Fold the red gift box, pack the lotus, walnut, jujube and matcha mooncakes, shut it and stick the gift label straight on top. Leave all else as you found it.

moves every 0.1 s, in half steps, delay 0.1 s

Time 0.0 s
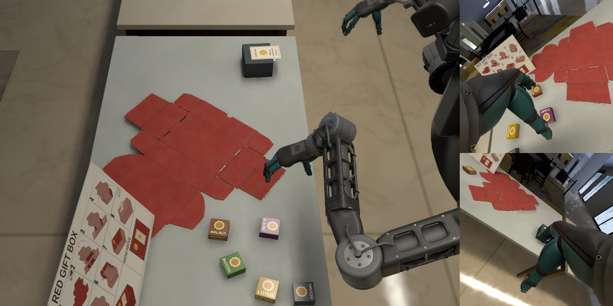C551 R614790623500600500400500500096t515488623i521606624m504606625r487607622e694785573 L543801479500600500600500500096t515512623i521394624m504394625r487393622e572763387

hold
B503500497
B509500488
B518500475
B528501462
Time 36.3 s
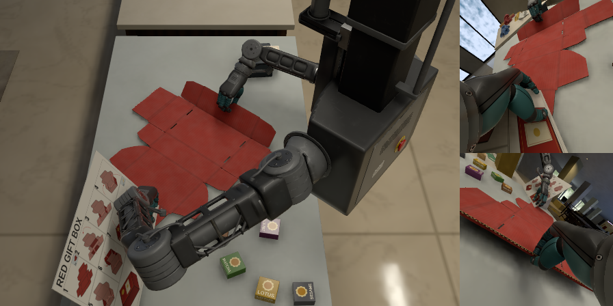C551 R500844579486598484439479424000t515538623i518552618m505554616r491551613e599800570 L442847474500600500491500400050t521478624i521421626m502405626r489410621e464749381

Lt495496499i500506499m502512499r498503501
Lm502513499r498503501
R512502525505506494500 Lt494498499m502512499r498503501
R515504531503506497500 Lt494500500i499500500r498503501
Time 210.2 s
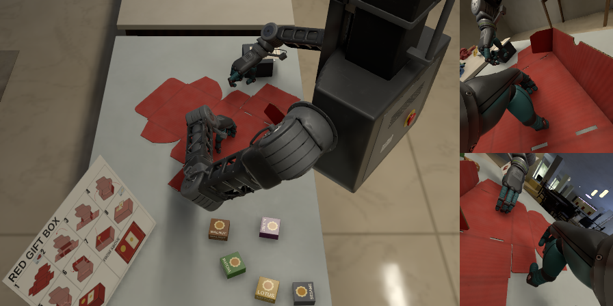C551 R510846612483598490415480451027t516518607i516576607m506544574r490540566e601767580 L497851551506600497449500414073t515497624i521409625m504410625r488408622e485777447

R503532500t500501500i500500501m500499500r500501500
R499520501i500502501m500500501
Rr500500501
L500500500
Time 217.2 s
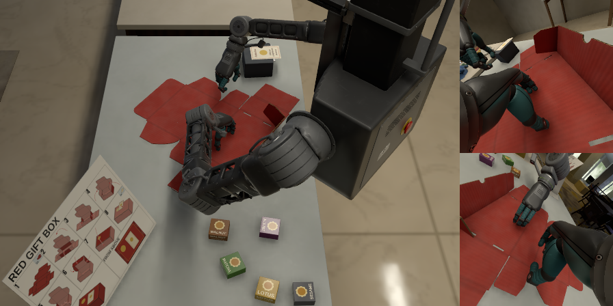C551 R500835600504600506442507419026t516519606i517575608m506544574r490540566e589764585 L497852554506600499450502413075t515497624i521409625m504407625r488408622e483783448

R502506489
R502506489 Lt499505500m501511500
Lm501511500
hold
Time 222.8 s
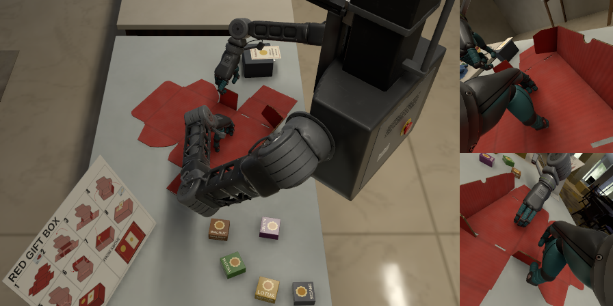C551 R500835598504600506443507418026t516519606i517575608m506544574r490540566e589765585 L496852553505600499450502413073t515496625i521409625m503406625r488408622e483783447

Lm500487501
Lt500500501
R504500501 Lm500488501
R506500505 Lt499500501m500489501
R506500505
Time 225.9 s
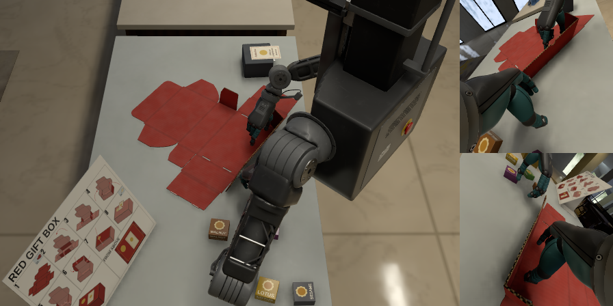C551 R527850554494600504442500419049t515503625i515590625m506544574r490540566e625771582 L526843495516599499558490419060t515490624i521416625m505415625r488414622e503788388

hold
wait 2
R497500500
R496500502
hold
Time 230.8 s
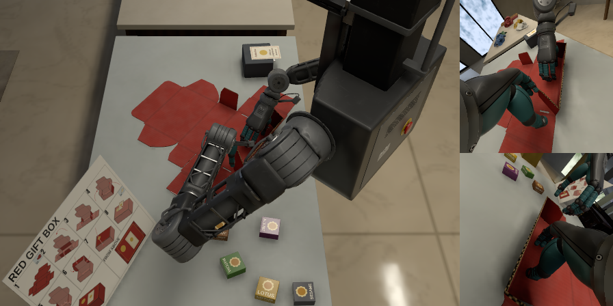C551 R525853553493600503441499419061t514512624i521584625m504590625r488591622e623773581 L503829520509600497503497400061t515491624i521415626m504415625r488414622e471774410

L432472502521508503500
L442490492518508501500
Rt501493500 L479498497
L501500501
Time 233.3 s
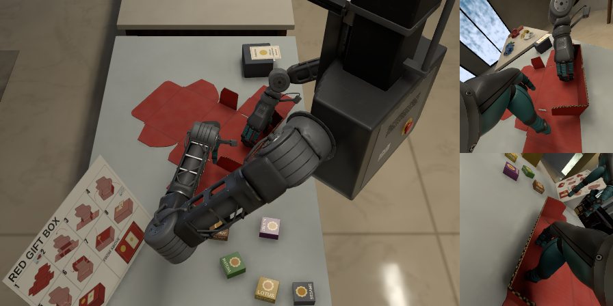C551 R526853554494600504441499419070t515505624i520589625m504590625r488591622e624773581 L487826523505599510497510401057t515503624i515406626m506457574r490460566e467767405

R478498518496504493500 L382548524512514505500t500488489i501513482
R471504522492504488500 L394552532509512503500t500488484i501510486
R467504524490506488500 L418554533504510501500t501490487i501503494
R468504522491506489500 L439554531503506500500i500502499
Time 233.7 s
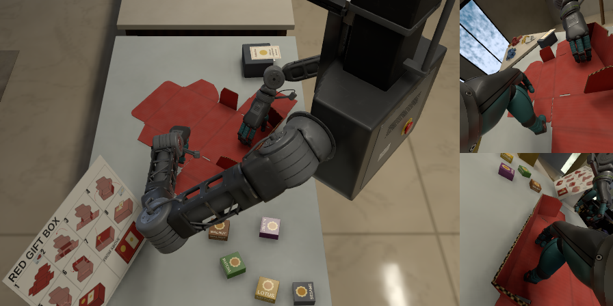C551 R523853556500600500440500420072t515503624i521590625m504590625r488591622e619774581 L463836528503598518486518403033t516488614i516423609m506457574r490460566e463763411

R478504518494504492500 L464550521t500497497
L486544509501502501500t500498499i501505499r500500499
L497536500t500499500i500501500
L501528499
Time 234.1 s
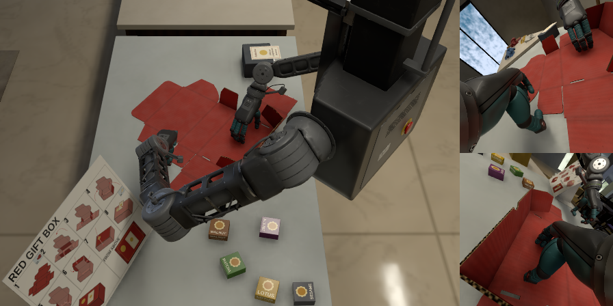C551 R518853560505600495437500422072t515503624i521590625m504590625r488591622e612775581 L454846533503598519483519403026t516482607i516425607m506457574r490460566e465768420

L501520499
hold
Rm501501500
hold
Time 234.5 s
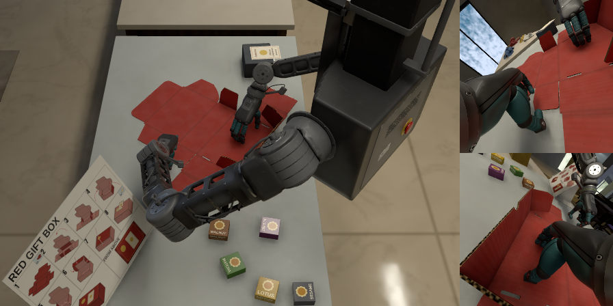C551 R518853560505600496437500422072t515503624i521590625m504591625r488591622e612775581 L454850532503598519483519403026t516481607i516425608m506457574r490460566e467771421

Rm501501501
hold
L500502500
L499500501
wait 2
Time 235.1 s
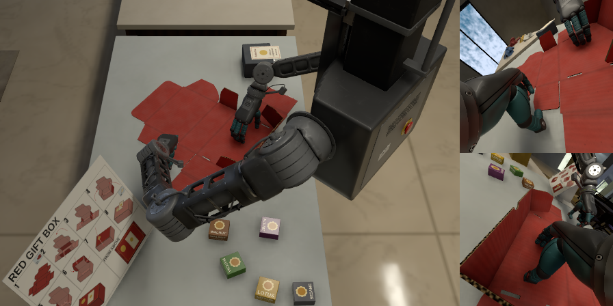C551 R518853560505600496437500422072t515503624i521590625m504591625r488591622e612775581 L453850533503598519483519403026t516481607i516425608m506457574r490460566e467771422

hold
R501512499 L501506499
R500520500 L501512499
R501526499m499501500 L501516499
R503532500m498502501 L501518499
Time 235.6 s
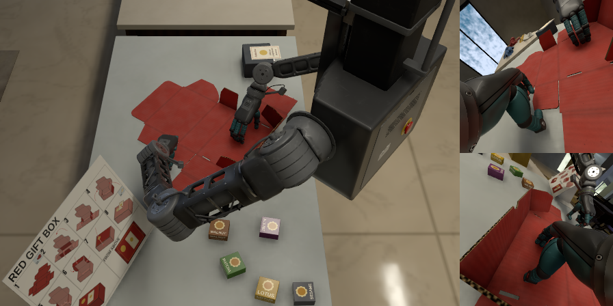C551 R517853560504600495437499422072t516503624i521590625m506589624r488591622e612775580 L454852533503598519483519403026t516481607i516425608m506457574r490460566e467771422

L500524500
Rm497504502 L504528504
Rt498503501 L512524511r500500501
Rt497503501i500501500m497505503 L515516516e502504521
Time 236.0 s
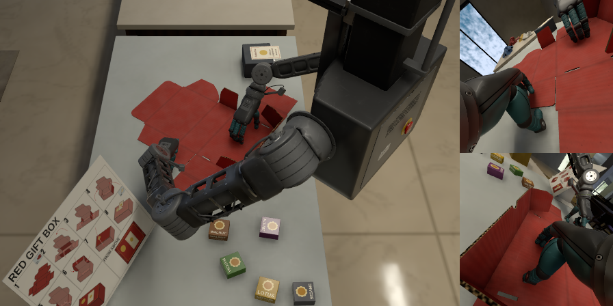C551 R517853560504600496438499422073t517501624i521590625m506588623r488591622e611775580 L454856534503598519483520403026t516481606i516425608m506457574r490460566e469774424

L522516523
Rt496505501m497507504 L528514529
Rt495506500m496508504 L529504527
Rt495508500m496511504 L529492522t503499500
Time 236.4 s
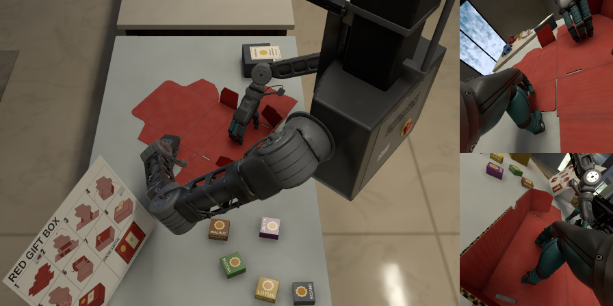C551 R516853559504600496437499422075t517498624i521591625m504585624r488591622e611775580 L455856537501598517484517403027t513483607i516425608m506457574r490460566e469773428

Rt494509500m497512504 L527482515t506498500
R510532498t494509500m497513503 L523476513t508497498
Rt494510500m498513503 L525472518t510496498
R510532498t494511500m498515503 L528470520t511495497
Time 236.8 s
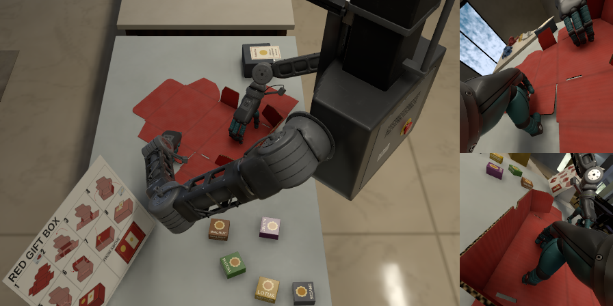C551 R517853560503600495437498422074t517499624i521591625m503586624r488591622e612775580 L456853539502598518483518403029t510485608i516425608m506457574r490460566e468772428

Rt494511500m498516503 L532470524t512494496
Rt494512500m498517503 L538474530t512493496
Rm498518503 L542480537t512493496
L528494523t504498499
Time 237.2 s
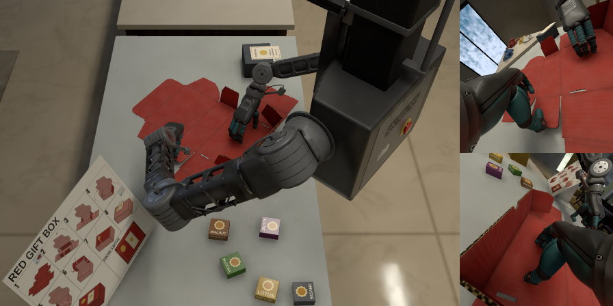C551 R517853560503600495437498422071t514504624i521591625m503589625r488591622e612775580 L460846543503598519482519403024t520480605i516425608m506457574r490460566e466769428

Rm499513502 Lt496502502
Rt497502501m500511502 Lt494503502
Rt498502501m500512502
Rt498502501m500512502
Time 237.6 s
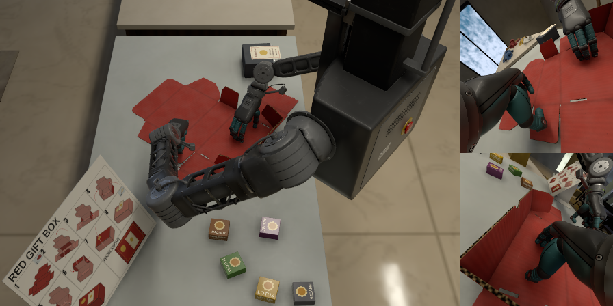C551 R517853561503600495437498423069t514507624i521591625m503591625r488591622e612775580 L462845545503598519483519403025t518481606i516425608m506457574r490460566e466769430

R500502494500500500500t498501500 Lt499501500
Rt498500500
Rt501497500
Rt502496500m501498500
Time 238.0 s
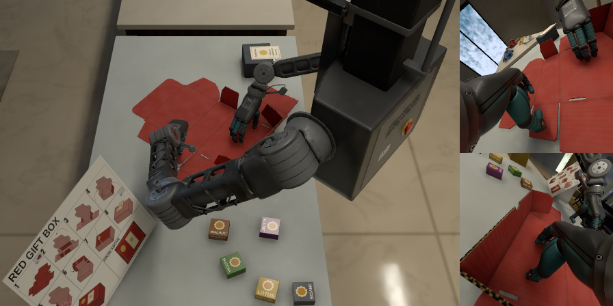C551 R517853560502600495437497423074t512507625i521591625m503601627r488591622e613775580 L462845544503598519483519403026t516482606i516425608m506457574r490460566e466769430

Rt502496500m501496500
Rm500494500
R501514499500500497500m500492499 L509496514503500500500
R504530496501500493500m500491499 L525486537507502498500
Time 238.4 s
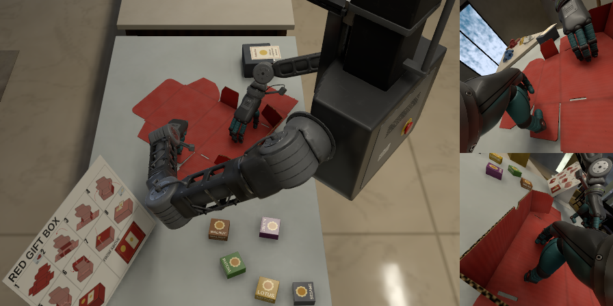C551 R517853560502600495437497423077t514503625i521591625m504599627r488591622e613775580 L462845545503598519483519403026t516482606i516425608m506457574r490460566e466769430

R508536497503500491500t501501500m500489498 L533486547511502497500
R511536500t500503500m500490499 L531492543513500498500
Rt499505500m499490500 L529504533513500498500
R517534502t499507500m499489501 L528508534514500497500
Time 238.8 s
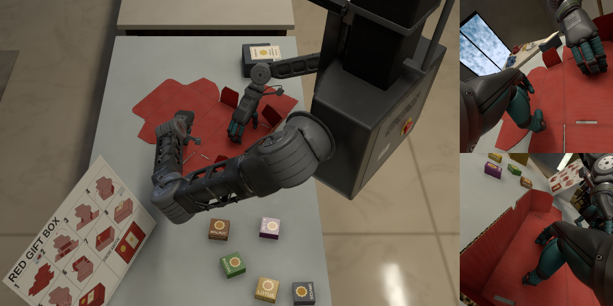C551 R515854559504600495437499422080t516498624i521591625m505595623r488591622e611776580 L468842554504596527483527405026t516482606i516425608m506457574r490460566e468771434

Rt499508500 L528516534514500497500
Rt499509501m499488502 L525524532513500498500
Rt498509500i500499500m498487502 L524532525513500498500
Rt498510500m498486502 L519536521513500498500
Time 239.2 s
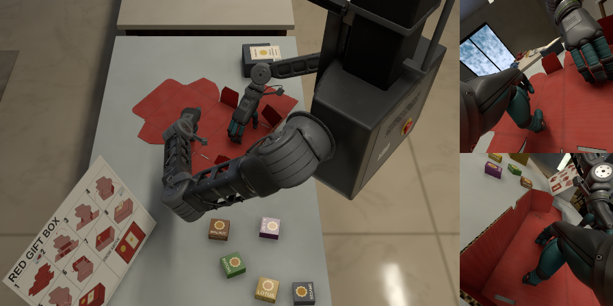C551 R515854559504600496437499422080t516499624i521592625m505595623r488591622e611776580 L473846562507593536483537409026t516482606i516425608m506457574r490460566e474777439

Rt498511500m498485502 L507516504510500498500
Rt498512501 L494476483
Rm499482502 L476448461496502502500e445458457
Rt499512501m499481502 L467446447486506503500
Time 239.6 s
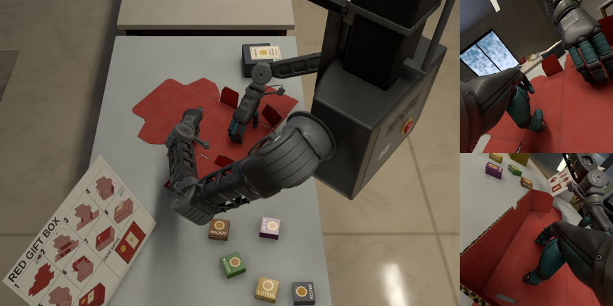C551 R516853560503600495437499422078t515500624i521591625m504596624r488591622e611776580 L474847563508591541484542411026t516482606i516425608m506457574r490460566e479782439

Rm499481502 L463450428480514504500
Rt498515501 L468450402477522504500
Rt498516501m499481502 L479462379483526503500
Rt498517501 L495484367490526502500
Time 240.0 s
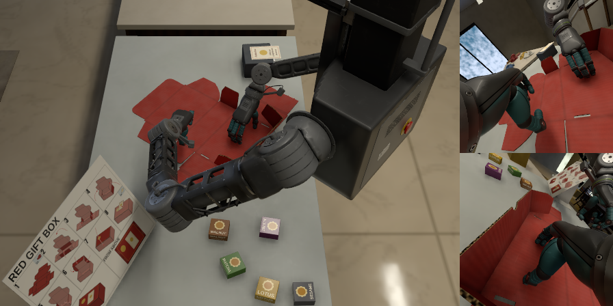C551 R515853559503600495437497422078t515499624i521591625m504594625r488591622e611776580 L465834544508596528472529408026t516482606i516425608m506457574r490460566e466769427

Rm499481501 L513506357494526500500e498474394
Rt499516500m499481500 L520514349496526499500
Rt499516500m499480500 L519518354496526499500
L521524363497522500500
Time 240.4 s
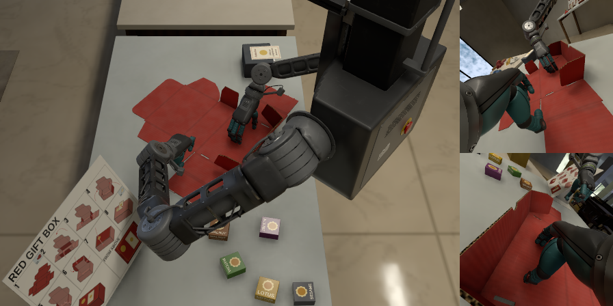C551 R515853559503600494437497422075t514501624i521591625m504593626r488591622e611776580 L467835514511597522455525414026t516482606i516425608m506457574r490460566e465763405

Rt500516500m499480499 L519528392499518499500
Rm499479499 L514534420499512499500
Rt500516500 L508546456500508500500
Rt500515500 L506566481
